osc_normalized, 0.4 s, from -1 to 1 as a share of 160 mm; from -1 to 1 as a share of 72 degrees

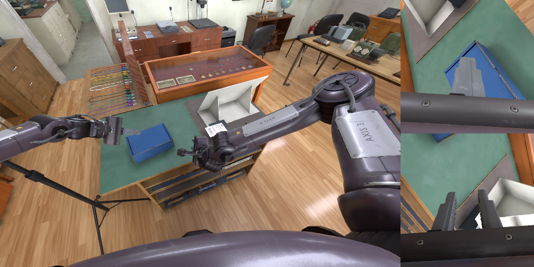R 512 -28 189, 77 20 -61, 64 -17 75, 28. L 571 220 242, 32 -73 -61, -74 20 -64, 0. Base. Camera 123 -8 741, 63 -8 -77, -12 -99 0

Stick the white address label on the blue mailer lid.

[0.016, -0.001, -0.009, -0.001, 0.002, 0.000, 0.50, 0.018, -0.001, -0.009, -0.001, 0.002, 0.000, 0.99, 0.014, -0.003, 0.002]
